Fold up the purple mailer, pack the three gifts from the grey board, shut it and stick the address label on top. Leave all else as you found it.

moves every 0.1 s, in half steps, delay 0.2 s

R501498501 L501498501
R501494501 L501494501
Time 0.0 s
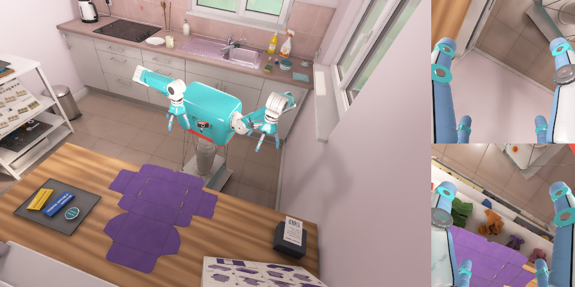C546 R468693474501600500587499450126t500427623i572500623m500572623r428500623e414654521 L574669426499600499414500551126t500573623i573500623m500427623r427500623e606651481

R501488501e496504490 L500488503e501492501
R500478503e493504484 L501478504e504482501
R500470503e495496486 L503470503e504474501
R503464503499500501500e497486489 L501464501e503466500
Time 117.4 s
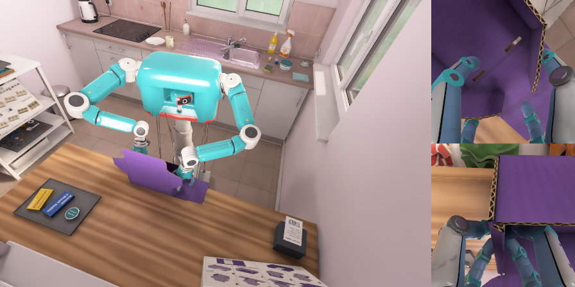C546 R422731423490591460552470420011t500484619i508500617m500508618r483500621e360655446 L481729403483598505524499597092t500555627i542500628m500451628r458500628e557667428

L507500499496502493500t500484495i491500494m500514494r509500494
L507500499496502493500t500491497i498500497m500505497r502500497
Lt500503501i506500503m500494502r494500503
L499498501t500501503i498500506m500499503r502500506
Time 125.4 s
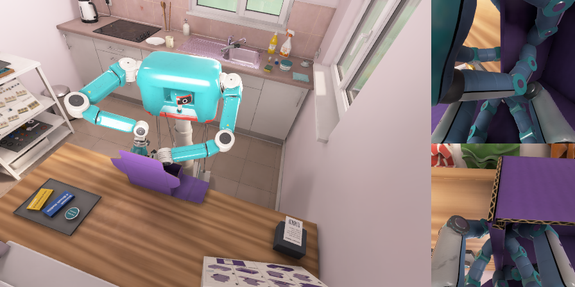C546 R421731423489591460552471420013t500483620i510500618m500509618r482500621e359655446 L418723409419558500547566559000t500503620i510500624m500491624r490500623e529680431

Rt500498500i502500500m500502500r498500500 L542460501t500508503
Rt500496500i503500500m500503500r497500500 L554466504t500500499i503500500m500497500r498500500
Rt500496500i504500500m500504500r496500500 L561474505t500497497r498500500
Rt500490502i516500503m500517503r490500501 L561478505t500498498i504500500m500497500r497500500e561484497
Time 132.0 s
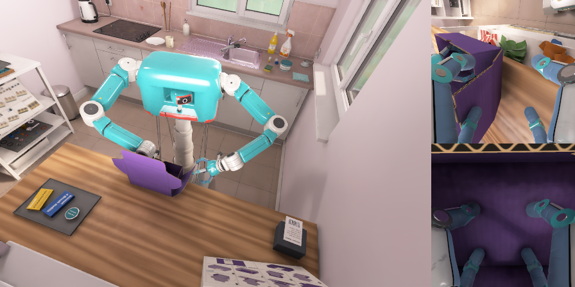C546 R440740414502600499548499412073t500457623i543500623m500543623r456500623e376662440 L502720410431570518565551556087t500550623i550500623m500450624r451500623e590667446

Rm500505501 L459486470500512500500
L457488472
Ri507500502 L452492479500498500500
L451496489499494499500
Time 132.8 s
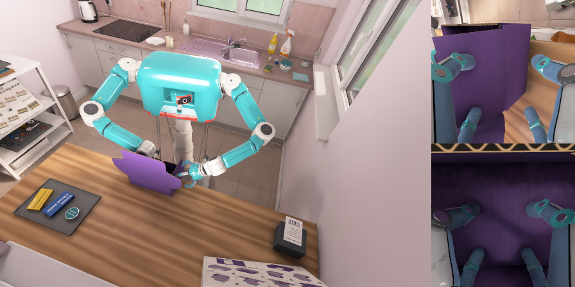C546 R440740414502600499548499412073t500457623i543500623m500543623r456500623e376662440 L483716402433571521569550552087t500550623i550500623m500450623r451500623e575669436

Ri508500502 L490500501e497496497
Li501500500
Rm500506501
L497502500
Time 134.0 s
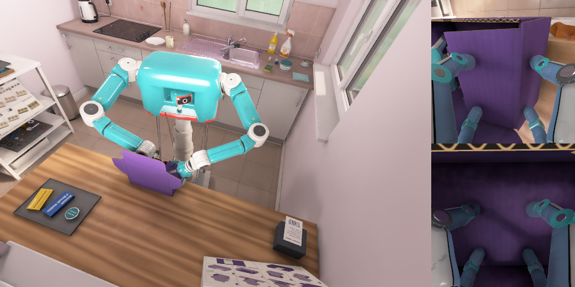C546 R440740414502600500548499412076t500457623i543500623m500546623r456500623e376662440 L471722405442581510574547548083t500548623i548500623m500452623r453500623e566666431

L493506501488498467500t500501500i498500500m500499500r504500500
Rm500501501 L492508500486498466500t500502500m500496501r501500500
Ri509500502m500500501 L494510500486496466500t500500501i502500500m500499500r499500500
L497510500486494466500t500499500r498500500e441474485
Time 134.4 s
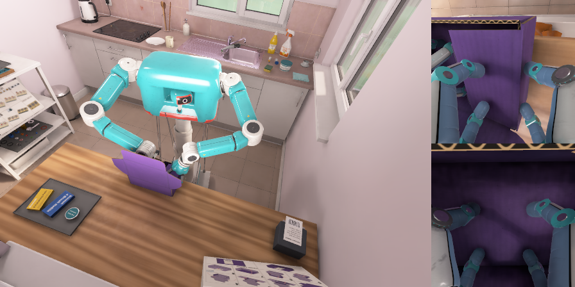C546 R440740414501600500548499412077t500457623i544500623m500547623r456500623e376662440 L471724405464593500583531546062t500540622i536500622m500465622r461500623e557659426

Rm500499501 L497510500486496466500
L499510499486496469500i501500501m500499501r500500501
Rm500498500 L501512499486496474500t500496500i495500501m500505500r507500500
Ri510500501m500497500 L504512501486496480500t500491499i488500499m500512498r514500498
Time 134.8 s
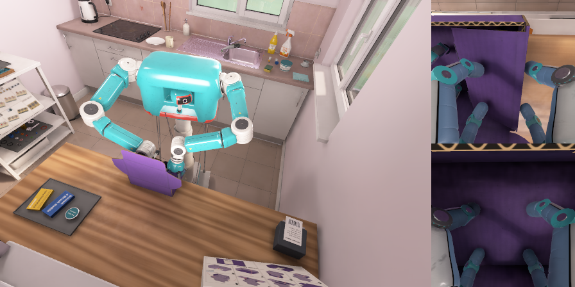C546 R440740414502600499548499412077t500457623i544500623m500547623r456500623e376662440 L470726405490599489587514547064t500540623i537500621m500463622r459500623e544653422

L506514503485496484500t500487497i481500496m500518495r520500495
Rm500496500 L504514501485496484500t500487497i479500495m500518495r519500494
L504512501487498490500i484500496m500511497
Rm500495500 L503510503490500496500t500489498i487500497m500509498r517500495
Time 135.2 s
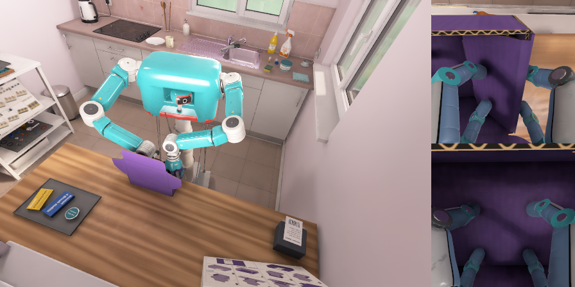C546 R440740414502600500548499412076t500457623i544500623m500547623r457500623e376662440 L471728406506597478587505549046t500532622i531500622m500473621r468500622e536652422

L501512504490500498500i491500498m500506499
Ri510500502m500494501 L500512503490500498500
L503514503492500500500m500504499
L506516503493500501500t500493498i494500499m500505498
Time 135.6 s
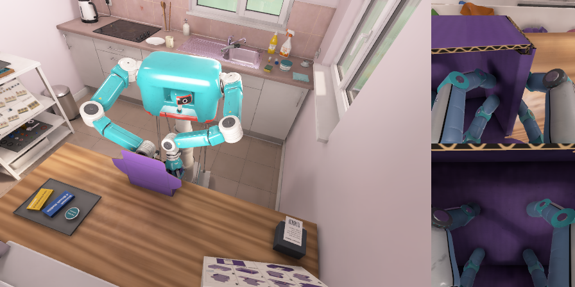C546 R440740414501600499548499412076t500457623i544500623m500546623r457500623e376662440 L472730406512594469587505550027t500525621i520500619m500485618r475500621e533652422

Rm500494500 L508516503493500501500m499506497r515500495
L511518503494500500500i490500498m500505498
Rm500493499r501500500 L514520503494500500500i490500497
L517520503494500500500
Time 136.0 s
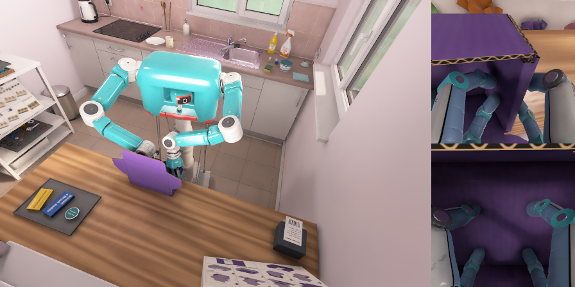C546 R440740414502600499548499412075t500457623i544500623m500546623r457500623e376662440 L472730406511592462587510549026t500524621i520500619m500485618r475500622e533652422

Rr500500501
Rm500501501 L516520502500498497500
Rm500504501r499500501
hold
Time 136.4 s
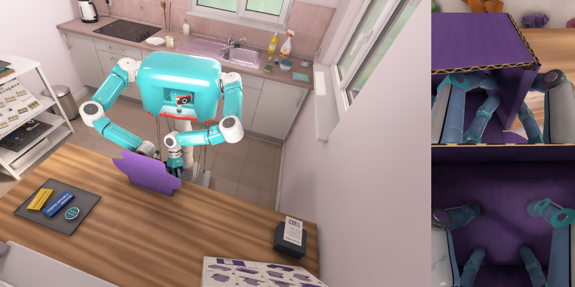C546 R440740414502600500548499412069t500457623i544500623m500539623r457500623e376662440 L473730406509590458586514548025t500524621i519500618m500486618r476500622e534653422

Rm500505500 Lt500491496i488500496m500508496r517500492
Rm500506500 L516518502503502500500t500484492i479500490m500517490r526500485
Ri509500501m500506500 L516518502503504503500t500483492i478500489m500518489r528500484
Rm500505500r498500501 L517518503501504504500
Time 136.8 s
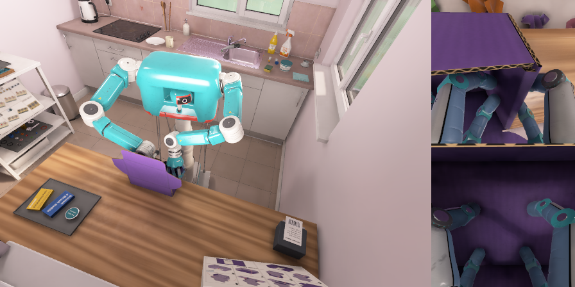C546 R440740414502600500548499412070t500457623i544500623m500540623r457500623e376662440 L473730406509590458586514549025t500524621i519500618m500486618r476500622e534653422

L517518503503502506500t500484492
L518518502503502506500e518506502
Rm500502501 L518516502501504504500
Ri508500502 L520516503501504504500
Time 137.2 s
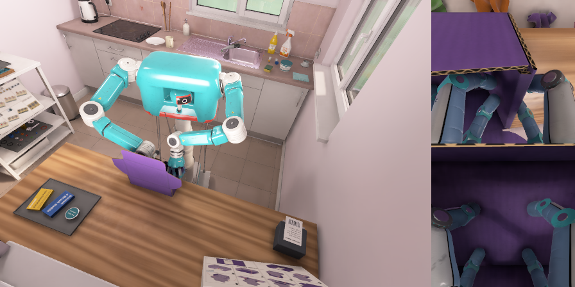C546 R440740414502600500548499412075t500457623i544500623m500545623r457500623e376662440 L473730406502591458586519547023t500522620i519500618m500486618r477500621e538653422

Rr497500501 L518516502503504506500
Rm500501501 L518516502503504506500
L518516502501504504500
Rm500500501r497500502 L520516503501504504500
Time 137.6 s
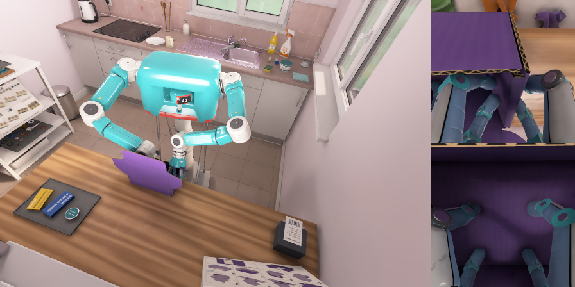C546 R440740414502600500548499412075t500457623i545500623m500545623r457500623e377662440 L474730406493591458586526544022t500521619i519500619m500486619r479500621e544653422

Rr496500502 L520514503503502503500
L520514503503502500500
hold
Ri507500501m500499500r495500501
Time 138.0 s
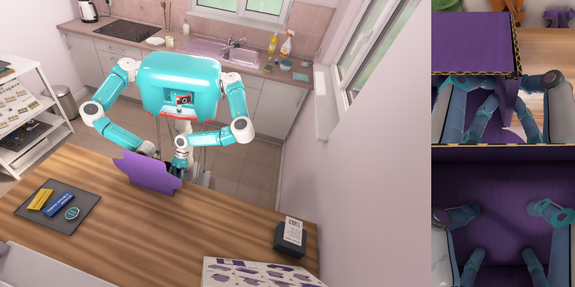C546 R440740414502600499548498412075t500457623i545500623m500545623r457500623e377662440 L474730407487590458585531542021t500520619i518500619m500486619r479500621e547653423

hold
L514514503
Rr494500501 L513510502
Ri506500501m500498500 L511506500
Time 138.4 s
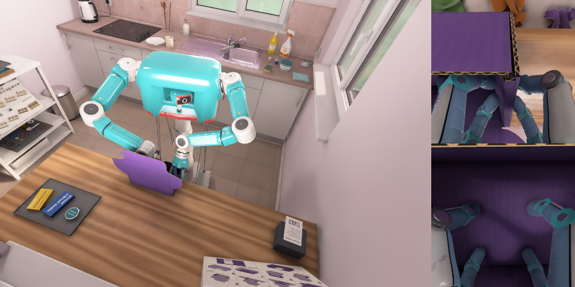C546 R441740414502600499548499412075t500457623i545500623m500545623r458500623e377662440 L474730407486590458585532541020t500519619i518500619m500486619r480500621e548653423

L510502499
Ri506500502 L510498499t500488494i478500487m500518488r523500486
Rr493500501 L507496499
Rm500497500
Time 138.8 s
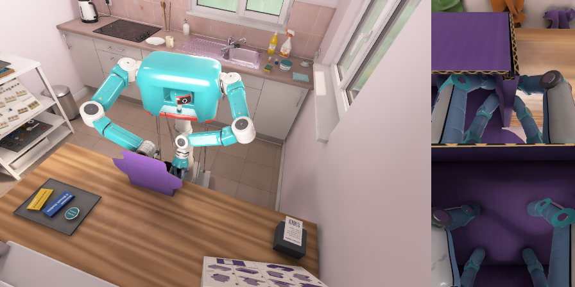C546 R441740414502600499548499412075t500457623i545500623m500545623r458500623e377662440 L474730406487590459585531541020t500519619i518500619m500486619r480500620e548653423

L504496499
Ri506500502r493500501
L504496499
Ri506500502r493500501 Lt500491495
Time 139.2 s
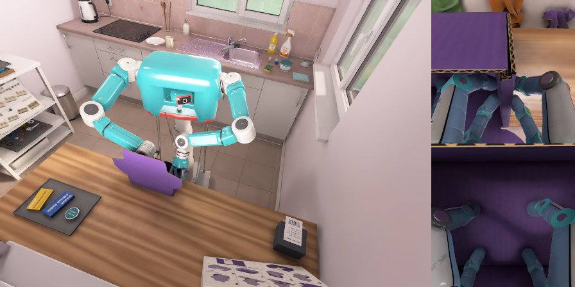C546 R441740414502600500548499412074t500457623i544500623m500545623r457500623e377662440 L475730406488590459586530541017t500517618i516500619m500487618r483500620e548652423

Rm500497501r492500501
Rt500502501i500500501m500496501r498500501 Lt500489496i483500490m500518490r520500488
R496518504t500504500i495500500m500494500r505500500 Lt500492498i486500494m500514493r517500492
R496510504t500508499i488500498m500488498r512500498 Lt500494498i489500495m500511494r514500493
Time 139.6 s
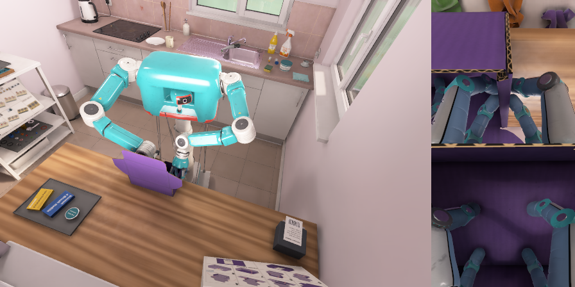C546 R441740414502600500548499412074t500457623i544500623m500544623r457500623e377662440 L475730406488590459586530542013t500515617i511500617m500489617r485500619e548652423

R497502503t500511498i481500497m500481497r518500497 Lt500495498i491500496m500510495r512500494
R497494503i484500498m500486498r514500498 L501496499t500496498i492500495m500508495r511500494
R499484501t500510498i484500497m500486497r514500497 Lt500497498i493500496m500507496r509500495
R500478503t500497502i503500502m500503502r496500502 Lt500497499i494500497m500506497
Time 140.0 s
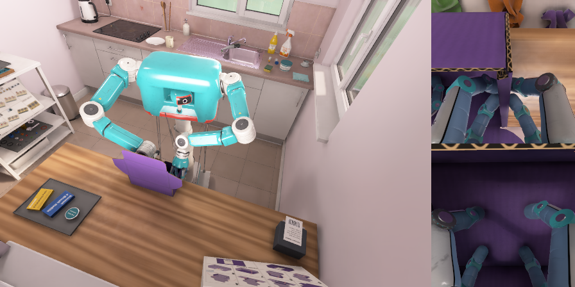C546 R440740414501600500548500412056t500465622i536500622m500535622r467500622e377662440 L475729406488591459586530542013t500515619i511500618m500489618r485500620e548652423

R500478503t500497502m500507502 Lt500498499r508500496
R499480501i505500502m500505502r495500502 Li495500497m500505497
R500480500t500502501m500501501r499500501 Lr507500496
R501480501t500504500i497500500m500497500r503500500
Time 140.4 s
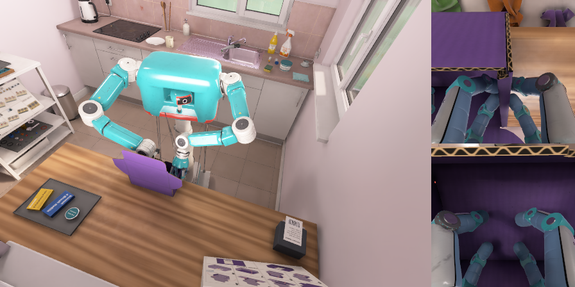C546 R440737414500600500548500412049t500468623i530500622m500530622r471500622e376660440 L475729406488591459586530541013t500515619i511500618m500489619r485500620e548652423

R501480501t500503499i496500499m500496499r504500499 Li495500498m500505498r507500497
R500480503t500507498i490500498m500490498r510500498
R500480503t500502500i499500500m500499500r501500500 Lr506500497
R500480503t500503499i497500499m500497499r503500499
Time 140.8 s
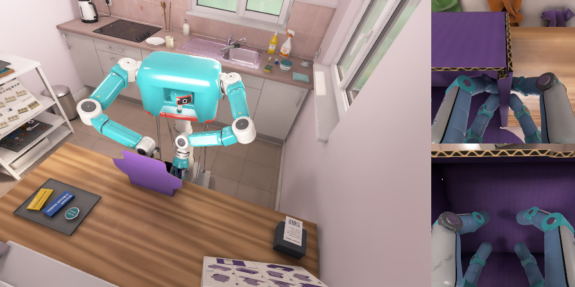C546 R440733414500600500548500412045t500470623i529500623m500529623r471500623e375658440 L475729406488591459586530541014t500515619i512500618m500489619r485500620e548652423

R500480500t500501501i500500501m500500501r500500501
R500480500t500503501i498500501m500498501r502500501
R503478500499502496500i498500501m500498501r502500501 Lt500498499
R506476500495502489500t500504501i496500501m500496501r504500501
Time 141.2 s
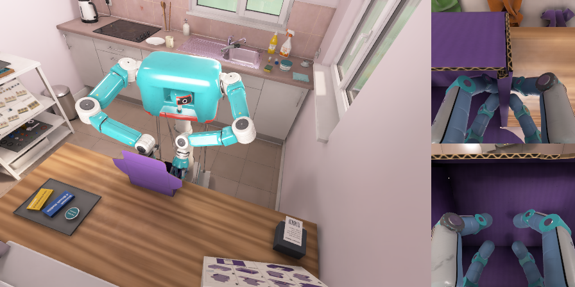C546 R440729414500600500548500412037t500474622i525500622m500525622r476500622e375656440 L475729406488591459586530541014t500515619i512500619m500488619r485500620e548652423

R513476496486502474500t500504500i496500500m500496500r504500500
R520474489477504459500t500504499i496500499m500496499r504500499
R521472488474506453500t500508497i490500496m500490496r510500496e440514530
R523472489472506451500t500501500i499500500m500499500r501500500e441520534 L500498503
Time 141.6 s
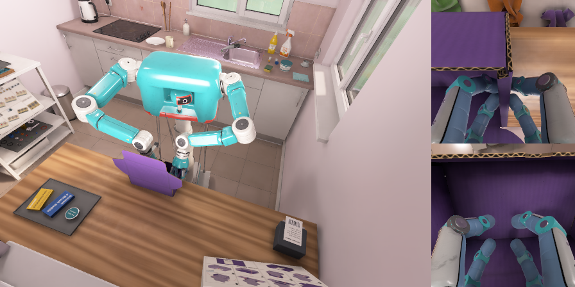C546 R442724413510599495546491412030t500478624i522500623m500522623r479500623e370655441 L475729406488591459586530541014t500515619i512500619m500489619r485500620e548652423

R526472489472504451500t500503499i496500499m500496499r504500499 Li495501497r506501497
R524474488474504453500t500500501i501500502m500501502r499500502 Lr506501497
R526474486474504450500t500501500i499500500m500499500r501500500 Lr506501497
R529476486474504453500t500505498i494500497m500494497r506500497 Li495501497r506501497
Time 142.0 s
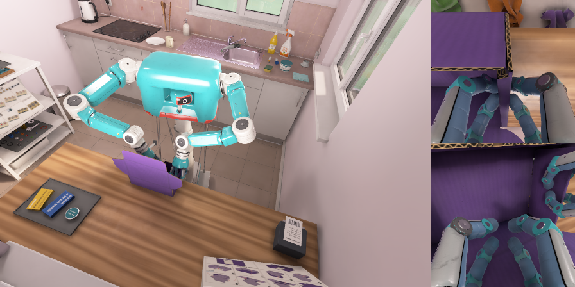C546 R448718409544586475533458415021t500483622i517500622m500517622r484500622e357659449 L475729406488591459586530541014t500515619i512500619m500489619r485500620e548652423

R533484479482504467500t500499500i500500501m500500501r500500501 Li495501497r506501497
R540494472490502481500t500502499i496500499m500496499r504500499 Li495501497r506501497
R547502465494502491500t500500502i501500502m500502502r499500502 Li495501497r506501497
R547506463t500502501i498500501m500498501r502500501 Li495501497r506501497
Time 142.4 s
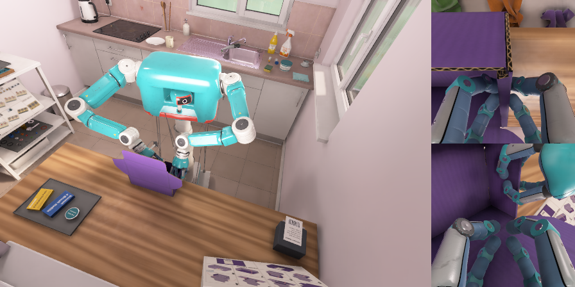C546 R455713405567562460513437424015t500486621i514500621m500514621r487500621e353670456 L475729406488591459586530541014t500515619i512500619m500489619r485500620e548652423

R546504470t500502501i498500501m500498501r502500501 Li495501497r506501497
R543504478t500504501i496500501m500496501r504500501 Li495501497r506501497
R541502482t500504500i496500500m500496500r504500500 Li495501497m501505497r506501497
R537504486t500502499i497500499m500497499r503500499 Li495501497m501505497r506501497
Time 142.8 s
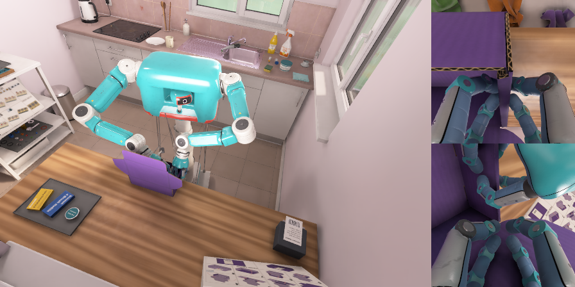C546 R465714397569559458510435425013t500487623i513500623m500514623r487500623e363674451 L475729406488591459586530541014t500515619i512500618m500489619r485500620e548652423

R523508492t500506497i490500495m500491495r509500495 Li495501497m501505497r506501497
R507512499t500509495i486500492m500486492r514500492 Li495501497r506501497
R503514503t500510494i485500491m500485491r515500491 Li495501498m501504498r506501497
R501516504t500503498i494500497m500494497r506500497 Li495501498m501504498r506501497
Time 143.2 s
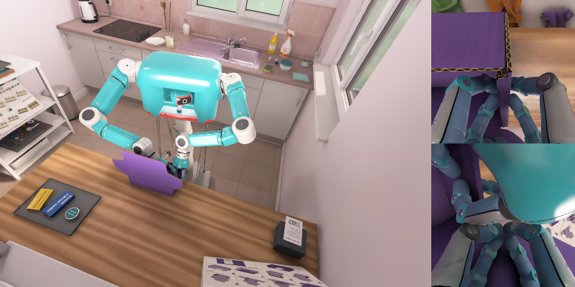C546 R472716394569559458510435425002t500492622i507500622m500508621r493500621e370676448 L476729406488591459586530542013t500515619i512500618m500489619r485500620e548652423

R501516504t500502499i496500498m500495498r504500498 Li495501498m501504498r506501497
R500516503t500501500i498500499m500498499r502500499e501504501 Li495501497r506501497
R497514503t500501500i498500499m500498499r502500499 Li494501497m501504497r506501497
R497516503t500498501i501500500m500501500r499500500 Li494501497m501504497r506501497
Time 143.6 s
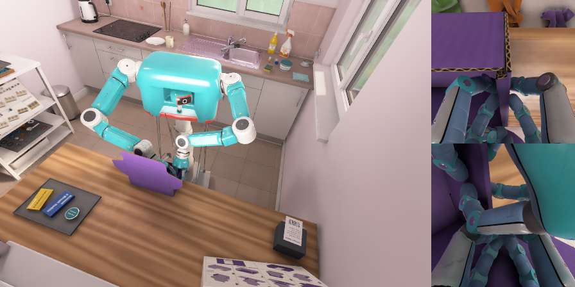C546 R472719394569559459510435425002t500492622i507500622m500508622r494500621e371678448 L475729406488591459586530541013t500515619i512500619m500489619r485500620e548652423

R494520503t500502499i494500497m500493497r506500497 Li494501497m501505497r506501497
R494526503501500501500t500505497i487500493m500487493r512500493 Li494501497m501505498r506501497
Rt500506496i485500491m500485491r514500492 Li494501497m501505498r506501497
Rt500506497 Li494501497m501505498r506502497
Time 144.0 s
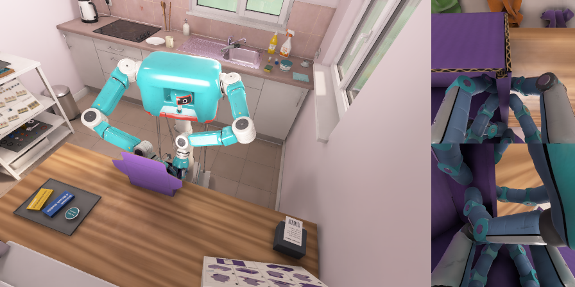C546 R472721394570558458510434426001t500494621i508500622m500508622r493500621e371678449 L475729406488591459586530541014t500515619i512500619m500488619r484500620e548652423

R496522501m500487492 L500496500i494501497m501505497r506502497
Li494502497m501505497r506502497
Li494502496m501505497r506502497
Li494502496m501505497r506502497
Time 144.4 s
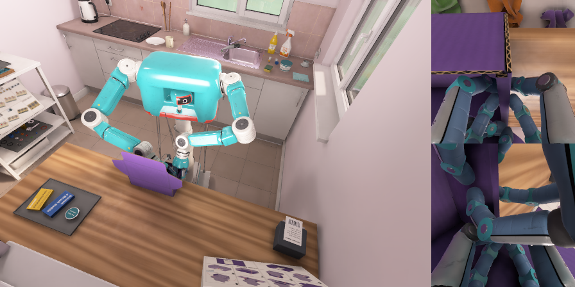C546 R472721394571557458510434426000t500495620i507500622m500507621r494500621e371678449 L475729406488591459586530541014t500515619i512500619m500488619r484500620e548652423

Li494502496m501505497r506502497
R490512504t500508495i483500489m500484489r516500490 Lt500494497i488502492m501511493r513502493
R479492510t500509495i482500488m500483488r517500489 Lt500487493i479501485m501520485r522501486
R466472516t500508495i483500489m500484489r516500490 Li479501484m501521484r522501485
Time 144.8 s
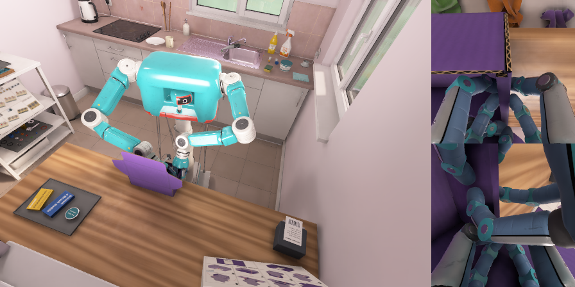C546 R472721394571557458510434426000t500495620i507500622m500507621r494500621e371678449 L475729406488591459586530541013t500515619i512500619m500489619r484500620e548652423

R460458525t500505498i490500494m500490495r510500495 Lt500488493i479501485m501521485r522501486
R456466535t500497501i501500500m500501500r499500500 Li478501485m501521485r523501486
R453474537t500494502i506500502m500505502r494500502 Li478501484m501521484r523501485
R450478537t500493501i506500501m500506501r493500501 Li478501484m501521484r523501485
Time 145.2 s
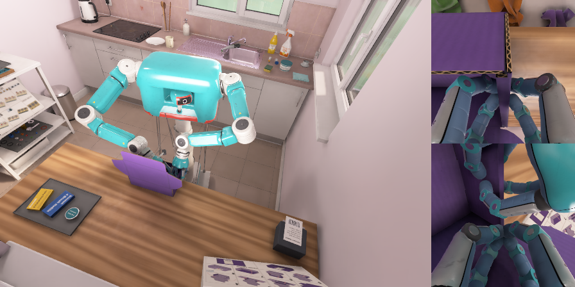C546 R464716399570559458510435425000t500493621i507500622m500507622r493500621e363676451 L475729406488591459586530541012t500514619i512500618m500489619r485500620e548652423

R450482537t500495501i505500501m500505501r495500501 Li478501484m501521484r523501485
R453484540503500503500t500495501i506500501m500506501r494500501 L503498500i478501484m501521484r522501485
R455482543508500514500i504500500 L504498493500498500500i478501484m501521484r522501485
R460482545514498523500t500495500i505500500m500505500r495500500 L510498485i478501484m501521484r522501485
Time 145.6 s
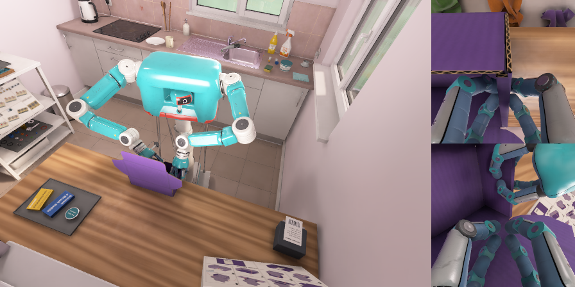C546 R452712408569560459511435424015t500486623i514500623m500514623r486500623e349672459 L475729406488591459586530541012t500514619i511500619m500489619r485500620e548652423

R461480546515498524500t500497500 L513496476500498500500i479501484m501521484r522501486
R460482547514500526500t500495500i505500500m500505500r495500500e482442498 L516498471500496500500i479501484m501521484r522501486
R458482546514500526500i504500500e484444498 L515498472500496500500i479501484m501521484r522501486
R458480546517498526500t500495500i506500500m500506500r495500500 L516498471500496500500i479501484m501521484r522501486
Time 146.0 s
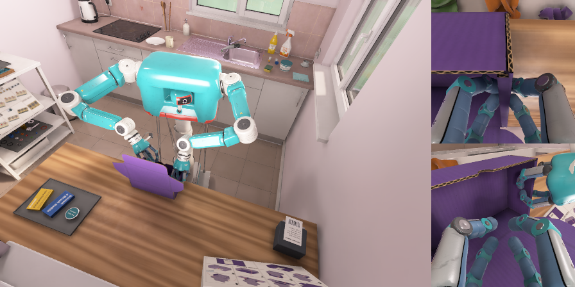C546 R444709417559573465521445419023t500481623i518500623m500518623r482500623e345664460 L478729402489591459585530543012t500514619i511500618m500489619r485500620e550652423

R461482546517498526500i504500500m500504500r496500500 L516496471500496500500i479501484m501521484r522501486
R455484543515498524500t500495500i505500500m500505500r495500500 L516496471499496499500i479501484m501521484r522501486
R437492536515498524500t500497500m500504500r496500500 L513498479i479501484m501521484r522501486
R420498527515498527500t500495500i505500500m500505500r495500500 L507498487500498500500t500493496i486501491m501514491r514501492e503494500
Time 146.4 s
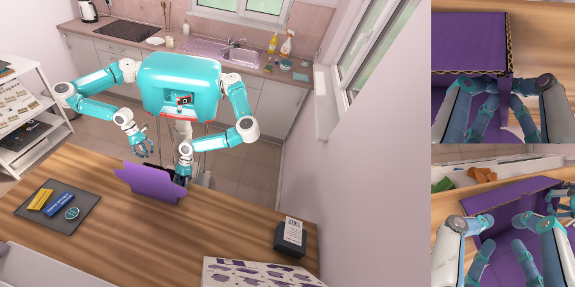C546 R433706428541588476532461413035t500475623i524500623m500524623r476500623e341650460 L482729394490591459584530546012t500514619i511500618m500489619r485500620e552651423

R412502521515500527500t500497500r496500500 Lt500499499i497500499m500503499r503500499e496494499
R409504518517500526500t500495500i505500500m500505500r495500500 L501496499t500501500i501500500m500499500r499500500
R406504518517498526500t500497500i504500500r496500500 Lt500502500i503500500m500497500r497500500
R406504516515498524500t500496500i505500500m500505500r495500500 Lt500503500i503500500m500496500r496500500
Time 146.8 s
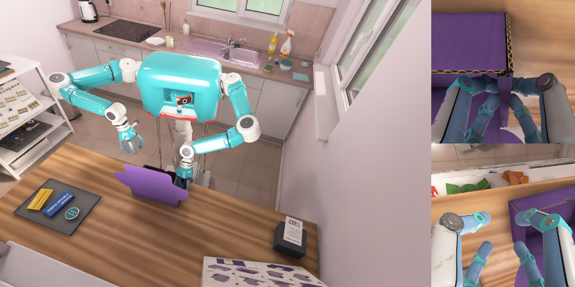C546 R416707432525596485538476411044t500471623i528500623m500528623r472500623e336644465 L483729392491591459583530546013t500515619i512500619m500489619r484500620e553650423

R407504507511500517500 Lt500507501i509500501m500490501r493500501
R404504499505500511500t500496500i504500500m500504500r496500500 Lt500513503i515500503m500484503r489500502
R402504497504500510500 L500496503t500511503i514500503r490500502
R404502496506500509500t500496500i504500500m500504500r496500500 L500488506m500491502r493500502
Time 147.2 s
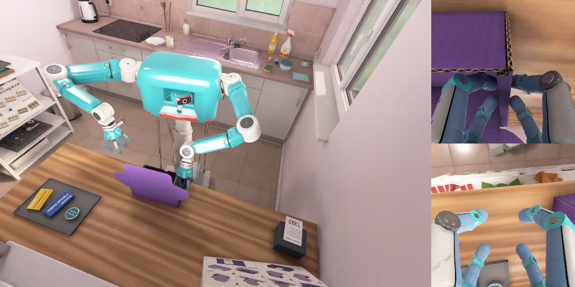C546 R395708434511599495541491409053t500467623i533500623m500533623r467500623e331639475 L483729392491591459583530546026t500521620i518500620m500481620r479500621e553650423

R405502494504500507500e485480542 L504472513t500503501i504500501
R404502496504500507500t500496500i504500500m500504500r496500500e487480541 L505458520i502500501m500498501r498500501
R405502497506500509500e491486531 L505452523
R421502499504500507500 L505452523
